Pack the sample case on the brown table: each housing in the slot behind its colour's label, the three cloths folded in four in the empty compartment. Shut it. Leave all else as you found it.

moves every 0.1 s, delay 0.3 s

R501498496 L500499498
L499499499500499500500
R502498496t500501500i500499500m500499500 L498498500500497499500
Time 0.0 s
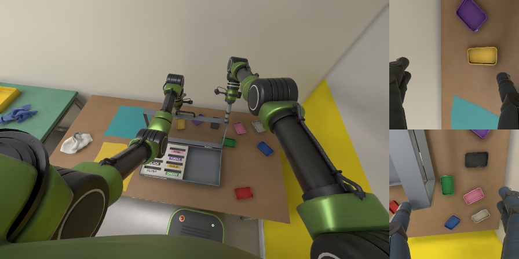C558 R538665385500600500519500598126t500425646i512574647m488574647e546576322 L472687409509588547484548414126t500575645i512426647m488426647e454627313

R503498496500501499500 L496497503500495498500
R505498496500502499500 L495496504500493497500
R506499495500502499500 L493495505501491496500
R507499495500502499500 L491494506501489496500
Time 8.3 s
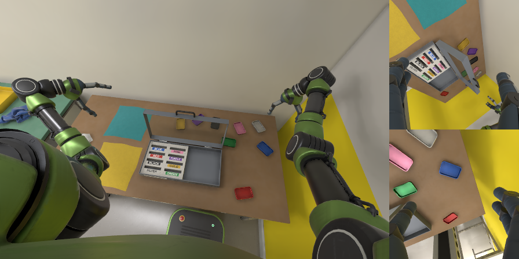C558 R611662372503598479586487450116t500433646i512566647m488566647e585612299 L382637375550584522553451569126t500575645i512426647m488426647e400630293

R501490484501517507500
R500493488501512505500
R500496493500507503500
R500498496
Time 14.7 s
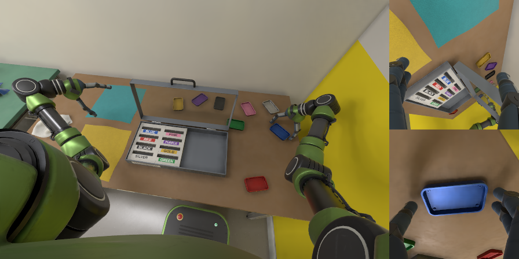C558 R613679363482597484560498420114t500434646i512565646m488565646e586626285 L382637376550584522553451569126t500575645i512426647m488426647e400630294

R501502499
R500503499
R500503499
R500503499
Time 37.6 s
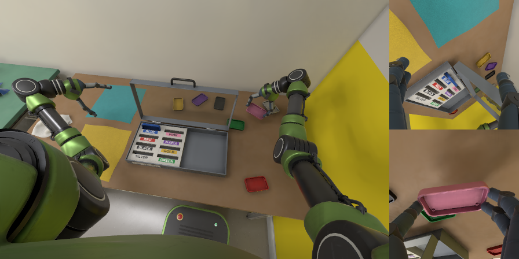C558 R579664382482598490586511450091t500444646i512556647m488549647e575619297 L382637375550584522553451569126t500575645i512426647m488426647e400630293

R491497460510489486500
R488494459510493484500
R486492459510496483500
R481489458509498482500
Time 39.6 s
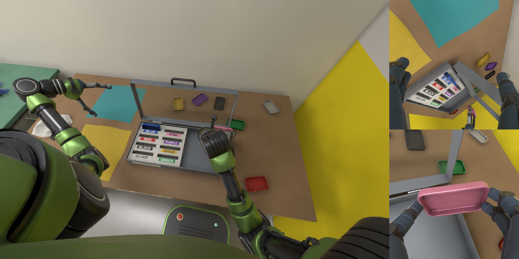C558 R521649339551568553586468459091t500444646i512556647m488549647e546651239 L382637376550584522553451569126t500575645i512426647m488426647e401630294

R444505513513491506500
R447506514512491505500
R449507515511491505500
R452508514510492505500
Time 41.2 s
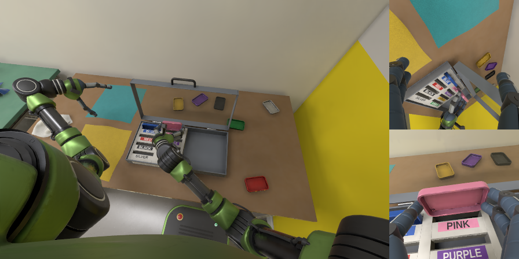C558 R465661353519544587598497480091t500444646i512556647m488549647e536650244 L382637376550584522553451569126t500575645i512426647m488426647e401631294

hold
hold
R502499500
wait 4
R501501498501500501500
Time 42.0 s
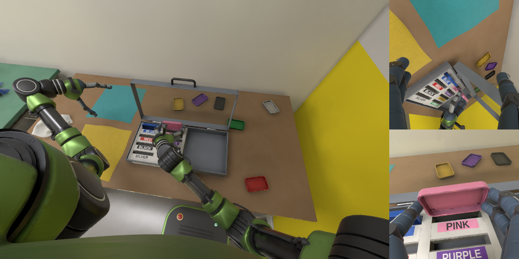C558 R466661353519544587598497480091t500444646i512556647m488549647e536650244 L382637376550584522553451569126t500575645i512426647m488426647e401631294

R501504498502500502500
R502505498502500502500
R502505498502500502500
R501506499
R501506499501500501500
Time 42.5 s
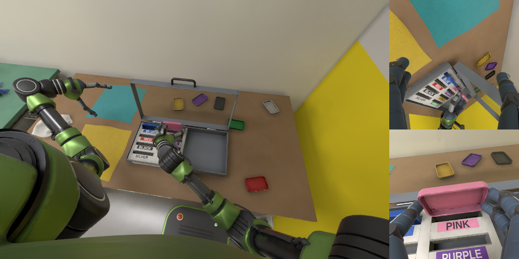C558 R466662353519544588598499480091t500444646i512556647m488549647e537650244 L382637376550584522553451569126t500575645i512426647m488426647e401631294

R501506499
R501505499
R501505499
R501505499
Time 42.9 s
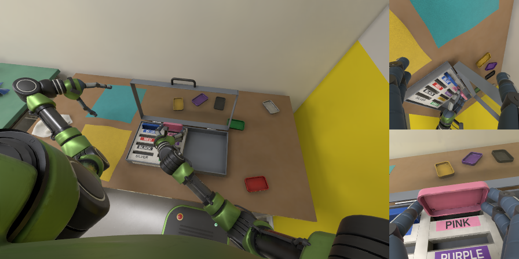C558 R466664353518543589598501480091t500444646i512556647m488549647e537650243 L382637376550584522553451569126t500575645i512426647m488426647e401631294

R501505498
R501505498
R500505499
R500505499
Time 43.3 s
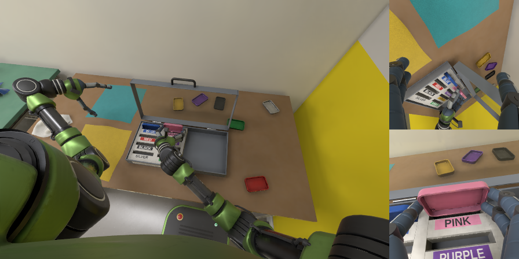C558 R466667353518543589598501480091t500444646i512556647m488549647e538650243 L382637376550584522553451569126t500575645i512426647m488426647e401631294

R501505499
R501505499
R501504499
hold
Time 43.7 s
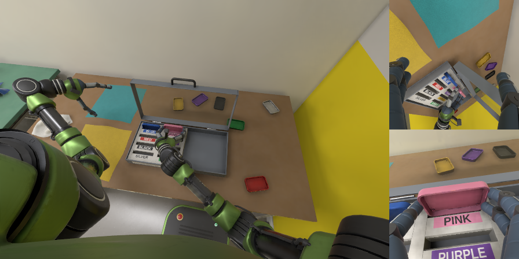C558 R466668353518543589598501480091t500444646i512556647m488549647e538650243 L382637376550584522553451569126t500575645i512426647m488426647e401631294

hold
hold
Rt500505501i500493501m500500499
Rt500499500i500500501m500500501
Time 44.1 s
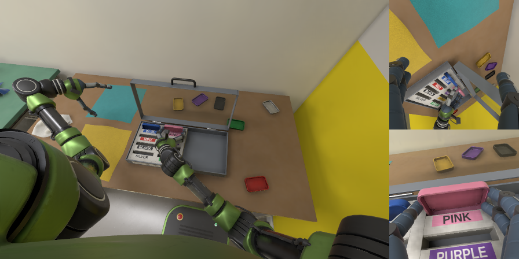C558 R466670353518543589598501480091t500444646i512556647m488549647e538650243 L382637376550584522553451569126t500575645i512426647m488426647e401631294

Rt500498500i500501500m500502500
Rt500497500i500502500m500503500
Rt500496500i500503500m500504500
Rt500494500i500506500m500511500
Rt500496500i500503500
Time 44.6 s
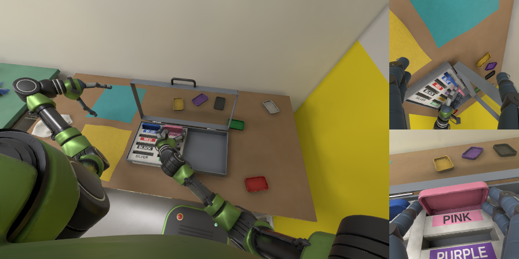C558 R466670353518543589598501480094t500442646i512558647m488550647e538650243 L382637376550584522553451569126t500575645i512426647m488426647e401631294

hold
Rt500499500m500503500
hold
hold
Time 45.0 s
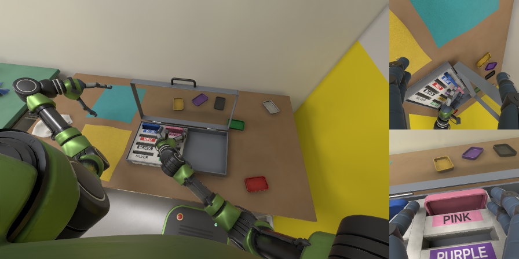C558 R466670353518543589598501480107t500437646i512562647m488561647e538650243 L382637376550584522553451569126t500575645i512426647m488426647e401631294

hold
R501498499 L501497499
R501494499e499495501 L501493499e499494501
R501488499e499488501 L501488499e500488501
R501481498e499481501 L501481498e500481500
R501476498e499477501 L501476498e500476500
R501470498e499475501 L501470498e499473501
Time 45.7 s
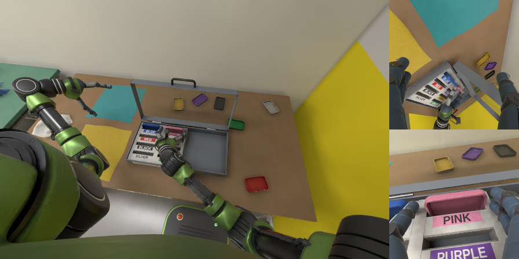C558 R466669353518543589598501480108t500436646i512562647m488562647e538651243 L382637376550584522553451569126t500575645i512426647m488426647e401631294

R500468499e499474501 L501468499e498472502
R500471499e499474501 L501470499e499473502
R501474499e499474501 L501472499e499474501
R501474499e499474501 L501473499e499474501
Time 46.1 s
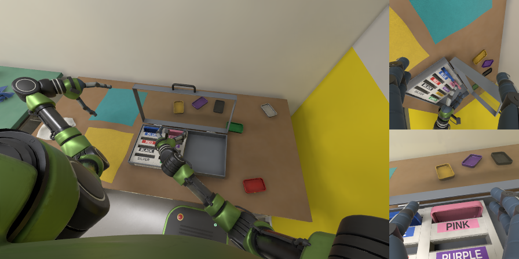C558 R466669353518543589598501480108t500436646i512562647m488562647e538651243 L382636376550584522553451569126t500575645i512426647m488426647e401632294

R501474499e499474501 L501473499e499474501
R501473499e499474501 L501473498e499474501
R501475499e499474501 L501474498e500474500
R501474499e499474501 L501474498e500474500
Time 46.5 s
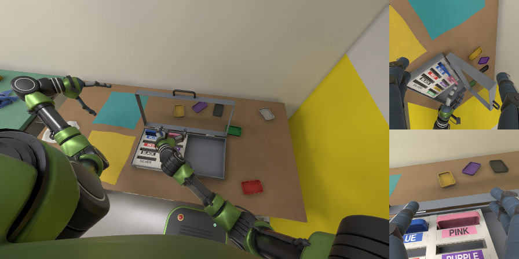C558 R466668353518543589598501480108t500436646i512562647m488562647e538651243 L382635376550584522553451569126t500575645i512426647m488426647e401631294

R501474499e499474501 L501474499e500474501
R501474499e499474501 L501474499e499474501
R501473499e499474501 L501473499e499474501
R501474498e499474501 L501474499e499474501
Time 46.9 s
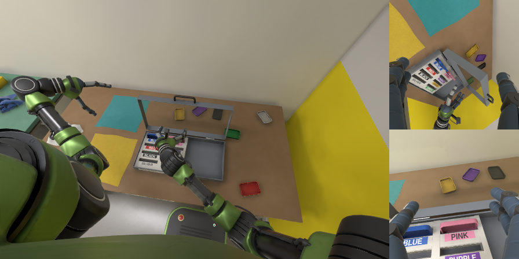C558 R466668353518543589598501480108t500436646i512562647m488562647e538651243 L382635376550584522553451569126t500575645i512426647m488426647e401631294

R501474498e499474501 L501474498e499474501
R500475498e499474501 L501474498e499474500
R500474499e499474501 L501473498e499474501
R501475499e499474501 L501475499e499474501
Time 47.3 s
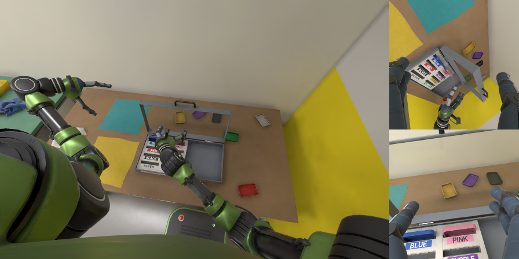C558 R466668353518543589598501480108t500436646i512562647m488562647e538650242 L382636376550584522553451569126t500575645i512426647m488426647e401630294

R501479499e499474501 L501479499e500475500
R501486499e499480501 L501485499e501481499
R501492499
hold
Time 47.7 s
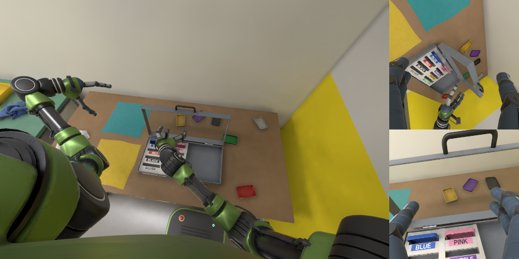C558 R466668353518543589598501480108t500436646i512562647m488562647e538651243 L382636376550584522553451569126t500575645i512426647m488426647e401631294

hold
hold
hold
B503501507
R501499498 L501498498 B508503518
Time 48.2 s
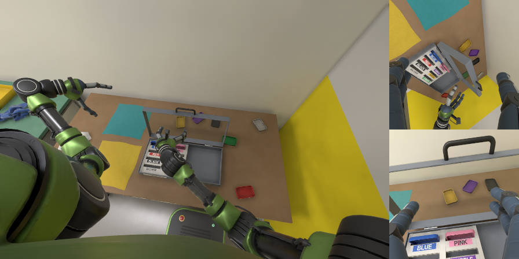C558 R466670353518543589598501480108t500436646i512562647m488562647e538650243 L382637376550584522553451569126t500575645i512426647m488426647e401631294

B514505531
B519507542
B524509553
B528510561
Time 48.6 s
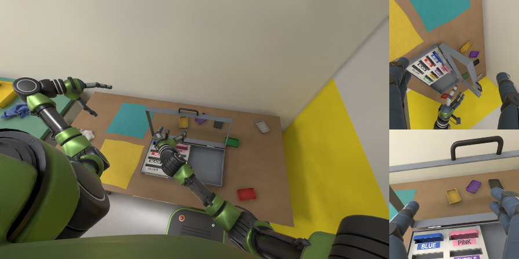C558 R466670354518542589598501480108t500436646i512562647m488562647e538650242 L382637376550584522553451569126t500575645i512426647m488426647e402631295

B531511568
B532513572
B533513575
B533513575
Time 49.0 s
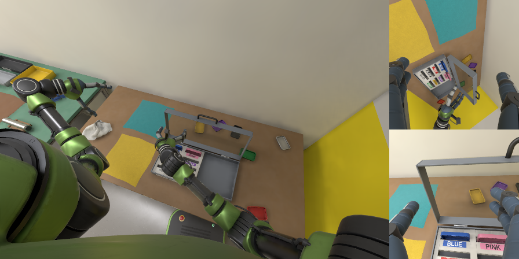C558 R466670353518543589598501480108t500436646i512562647m488562647e538650240 L382637376550584522553451569126t500575645i512426647m488426647e403630295

B532513573
B530512568
B527510561
B524509553
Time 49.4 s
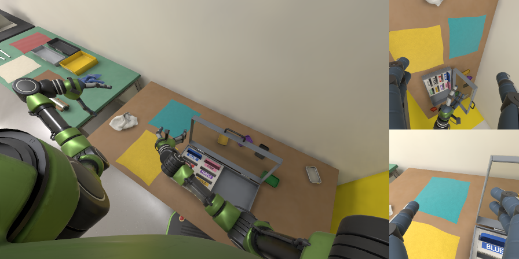C558 R466670353518543589598501480108t500436646i512562647m488562647e539650239 L382637376550584522553451569126t500575645i512426647m488426647e403630294

B519507543
B514505532
B509503519
B504501507
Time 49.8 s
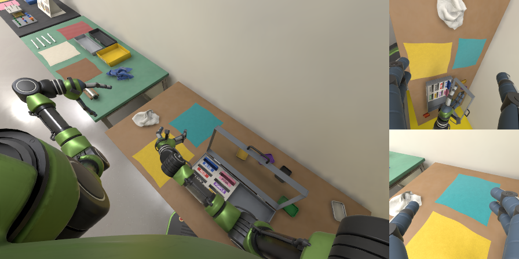C558 R466670353518543589598501480108t500436646i512562647m488562647e539650240 L382637375550584522553451569126t500575645i512426647m488426647e403631293

hold
hold
hold
hold
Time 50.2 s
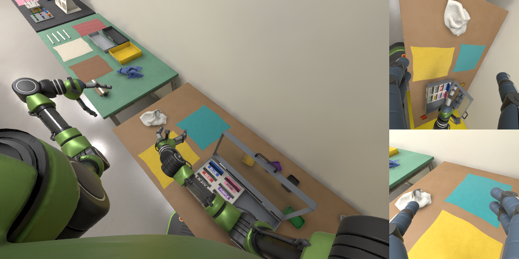C558 R466670353518543589598501480108t500436646i512562647m488562647e539650242 L382637375550584522553451569126t500575645i512426647m488426647e402631293

hold
hold
hold
hold
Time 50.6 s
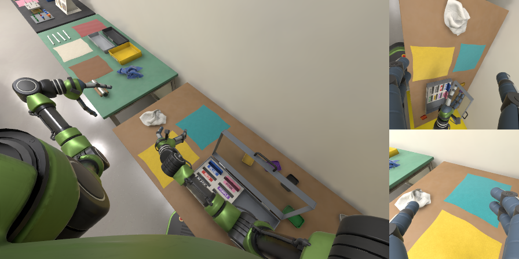C558 R466670353518543589598501480108t500436646i512562647m488562647e538650243 L382637376550584522553451569126t500575645i512426647m488426647e401631294

R502499498t500499500i500501500m500501500
R505497500500501500500
R509496502499502500500
R514494503498503499500
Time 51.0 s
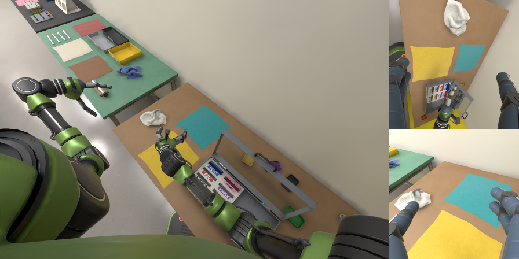C558 R466670353518543589598501480109t500436646i512562647m488562647e538650242 L382637376550584522553451569126t500575645i512426647m488426647e401631294

R518493504497503499500i500501500
R523491505497504499500
R527489506496505499500
R531487507495505498500
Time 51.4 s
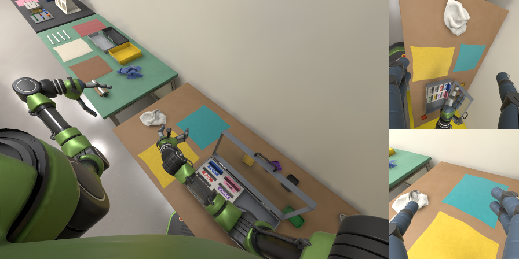C558 R469669354520544587597500477110t500435646i512563647m488563647e539650242 L382637376550584522553451569126t500575645i512426647m488426647e401631294

R535486508494505497500
R538485508493505497500
R540485508492505497500m500501500
R543485509491505498500
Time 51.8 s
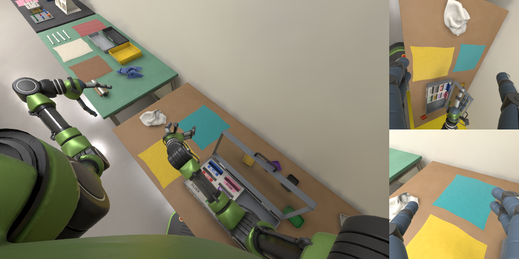C558 R479665357526548584596497472111t500435646i512564647m488563647e540650243 L382637376550584522553451569126t500575645i512426647m488426647e401631294

R545485509490505498500
R547485508490505498500
R548486507490504498500t500499500i500501500
R549488506490503499500
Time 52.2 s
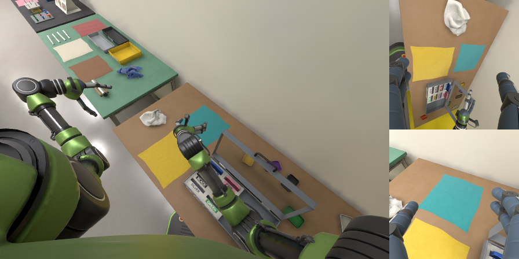C558 R493660360532555577594491467111t500435646i512564647m488564647e541650244 L382637376550584522553451569126t500575645i512426647m488426647e401631294

R550490506490503500500
R551492504490503501500
R551494503490504502500
R551496501490504503500
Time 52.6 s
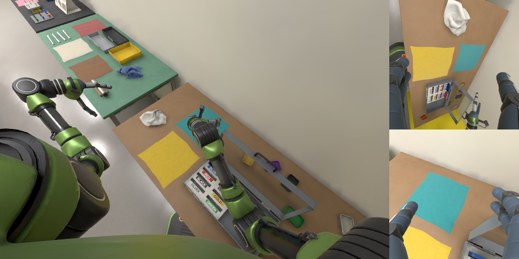C558 R510656363536564568592485465112t500434646i512564647m488564647e543650247 L382637376550584522553451569126t500575645i512426647m488426647e401631294

R552498500491503504500m500501500
R552499499491503504500
R552501498492503504500
R552502497492502504500
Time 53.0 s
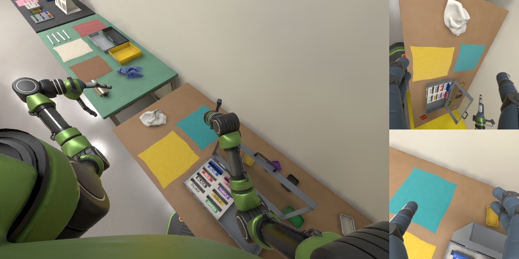C558 R528654364537573558591483463113t500434646i512564647m488564647e545649251 L382637376550584522553451569126t500575645i512426647m488426647e401631294

R552503496492502504500i500501500
R551503495492502505500
R551504495491502505500
R551505494491502505500
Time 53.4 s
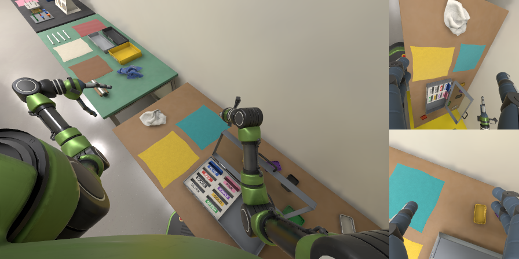C558 R546655364534580549591484463113t500434646i512564647m488565647e549649253 L382637376550584522553451569126t500575645i512426647m488426647e401631294

R551505493492501505500
R551507492492501505500
R551507492492501506500t500499500m500501500
R551509491493500506500
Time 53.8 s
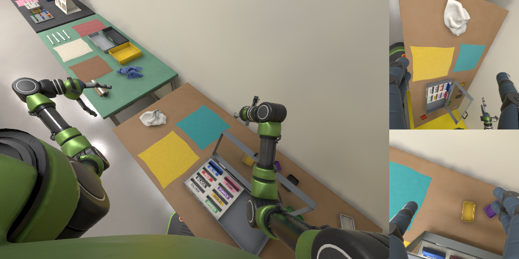C558 R564657362530587539591486462114t500434646i512565647m488565647e554648258 L382637376550584522553451569126t500575645i512426647m488426647e401630294

R551510491494500507500
R549512489494500507500
R548514488494500508500
R546517484494500507500
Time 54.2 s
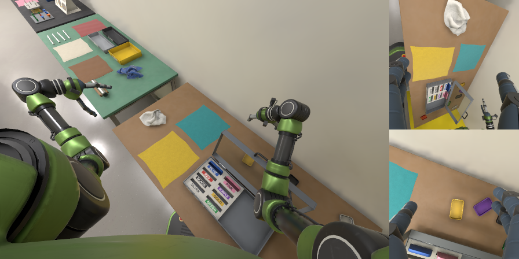C558 R584661359522593530592490463115t500433646i512565647m488566647e562645262 L382637376550584522553451569126t500575645i512426647m488426647e401630294

R544520482494500507500
R539525479492500506500
R535529478490500505500
R529534479489499503500
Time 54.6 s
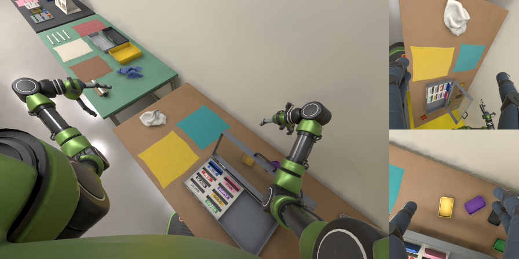C558 R598666355515596524593495464115t500433646i512565647m488566647e568644264 L382637376550584522553451569126t500575645i512426647m488426647e400630293

R525538481488497502500
R520542484488495501500
R515545487488493500500
R511546487488491500500
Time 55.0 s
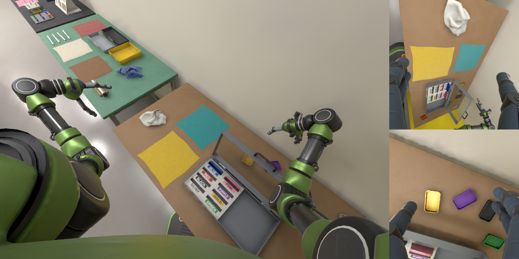C558 R610677348509599512594496465115t500433646i512565647m488566647e574642265 L382637376550584522553451569126t500575645i512426647m488426647e400630294

R508546487489489501500
R504544486490488501500
R501542486490488501500
R499538485491488502500
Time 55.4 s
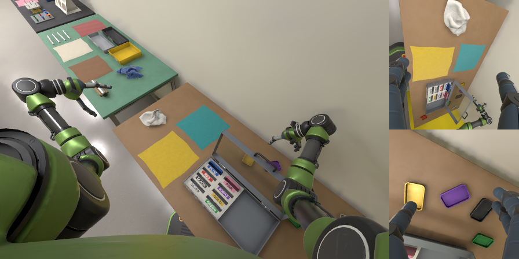C558 R615693343507600498596492475115t500433646i512565647m488566647e578639268 L382637376550584522553451569126t500575645i512426647m488426647e400630294

R497535485492488502500
R496530485493489503500
R495526485494490503500
R495520486495491503500
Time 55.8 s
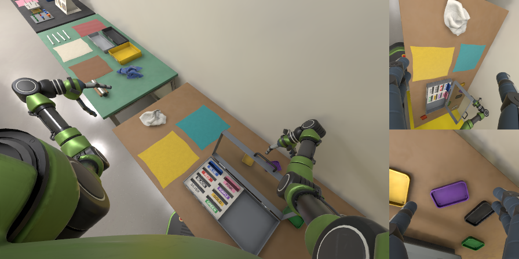C558 R615710338506599486599493492115t500433646i512565647m488566647e581635274 L382637376550584522553451569126t500575645i512426647m488426647e400630293

R496517487496492502500
R496513490497494502500
R497509492498496501500
R498505495
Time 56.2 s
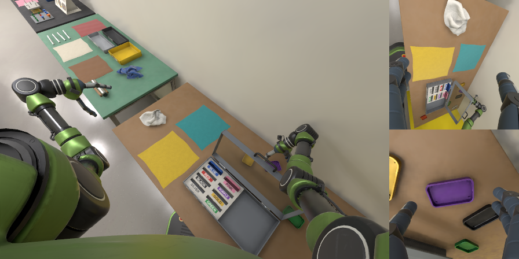C558 R614717333505598480600496503115t500433646i512565647m488566647e583633277 L382637376550584522553451569126t500575645i512426647m488426647e400630293

R499502497499499500500
hold
hold
hold
